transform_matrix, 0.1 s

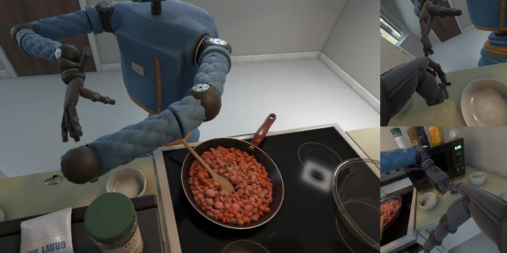R 477 72 128, -13 76 -64, 99 16 -1, 96, tips 23 -29 115, 31 126 113, 6 132 118, -22 144 97. L 603 160 67, -4 -1 -100, 28 96 -2, 0, tips 17 -36 108, 24 -51 109, 6 -44 68, -13 -41 61. Camera 772 538 644, -61 -31 -73, -52 85 8
right matrix: -0.088 0.988 -0.130 0.477 0.630 0.156 0.761 0.072 0.772 -0.015 -0.636 0.128; gripper: 0.096; thumb: 0.023 -0.029 0.115; index: 0.031 0.126 0.113; middle: 0.006 0.132 0.118; ring: -0.022 0.144 0.097
left matrix: -0.960 0.279 -0.036 0.603 0.279 0.960 -0.011 0.160 0.032 -0.021 -0.999 0.067; gripper: 0.000; thumb: 0.017 -0.036 0.108; index: 0.024 -0.051 0.109; middle: 0.006 -0.044 0.068; ring: -0.013 -0.041 0.061

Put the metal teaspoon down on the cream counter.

right matrix: -0.088 0.987 -0.132 0.473 0.631 0.157 0.760 0.067 0.771 -0.017 -0.636 0.129; thumb: 0.022 -0.031 0.113; index: 0.031 0.126 0.112
left matrix: -0.956 0.294 -0.003 0.620 0.294 0.956 0.003 0.148 0.004 0.002 -1.000 0.038; gripper: 0.001; thumb: 0.018 -0.040 0.105; index: 0.024 -0.048 0.107
